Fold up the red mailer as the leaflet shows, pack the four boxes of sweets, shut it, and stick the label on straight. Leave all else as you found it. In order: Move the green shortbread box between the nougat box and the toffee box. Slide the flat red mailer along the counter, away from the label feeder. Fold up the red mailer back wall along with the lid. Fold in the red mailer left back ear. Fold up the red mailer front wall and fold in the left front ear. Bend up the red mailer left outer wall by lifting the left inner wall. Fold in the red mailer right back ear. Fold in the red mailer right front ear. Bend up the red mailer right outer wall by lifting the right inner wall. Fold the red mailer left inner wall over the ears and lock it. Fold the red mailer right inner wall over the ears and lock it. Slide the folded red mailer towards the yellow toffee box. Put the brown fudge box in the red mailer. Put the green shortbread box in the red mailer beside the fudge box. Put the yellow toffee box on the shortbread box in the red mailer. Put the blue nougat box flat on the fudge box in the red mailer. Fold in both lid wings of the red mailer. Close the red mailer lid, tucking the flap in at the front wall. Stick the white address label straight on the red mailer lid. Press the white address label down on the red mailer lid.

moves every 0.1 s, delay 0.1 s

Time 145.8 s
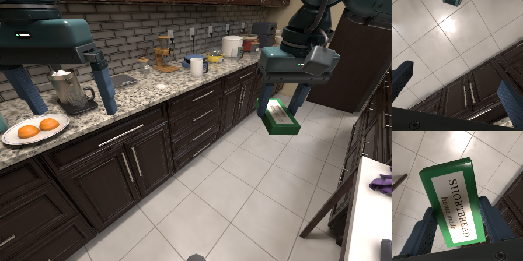C536 R542547329500599511400500500053e606509284 L449536312500600500400500500110e390515278 E500536

B568519450
B569519449
B570519449
B569519449
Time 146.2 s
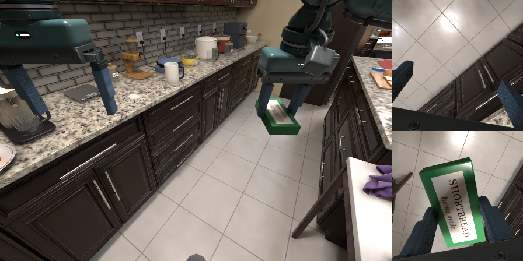C536 R542547329500599511400500500053e606509284 L449536312500600500400500500110e390515277 E500536

B568519450
B567519451
B565518452
B562518454
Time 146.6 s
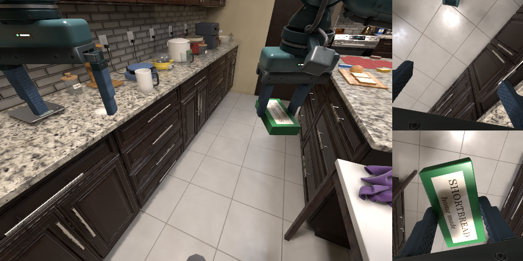C536 R542547329500599511400500500053e606509284 L449536312500600500400500500110e390515278 E500536

B560517456
B556516459
B553515461
B548515464
